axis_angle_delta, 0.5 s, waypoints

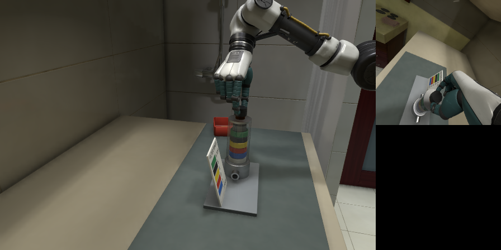R 577 -293 203, -10 6 -99, 54 84 0, 17, tips 15 25 124, 15 70 125, 6 43 74, -10 40 66, -22 39 60. Base. Camera 718 346 410, -2 -93 -37, -100 2 -1

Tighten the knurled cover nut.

position: 0.0 0.0 -0.1; rotation: 0.00 0.03 -1.00 20.4; gripper: 0.0; thumb: 0.1 0.9 -0.2; index: 0.1 -0.9 -0.2; middle: 0.0 0.0 -0.3; ring: 0.0 0.0 -0.3; little: 0.1 0.1 -0.2
base: 0.0 0.0 0.0
